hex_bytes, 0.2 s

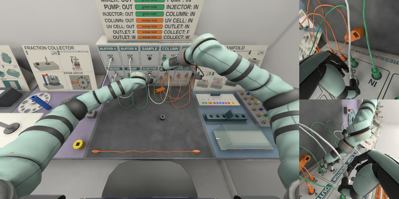R 90 293 428, 8 70 71, -99 11 0, 4, tips 16 25 91, 18 46 92, 5 38 52. L -1 429 533, -15 31 94, -90 -43 0, 9, tips 15 -24 91, 14 -55 91, 6 -36 62. Base. Head 0 46. Camera 1392, 0 78 62, 100 0 0

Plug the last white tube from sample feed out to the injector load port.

800800800800800800FFF80080080080080080080080080080C8007FA800800800F5D8017E77F9802824807800800800800800800800800
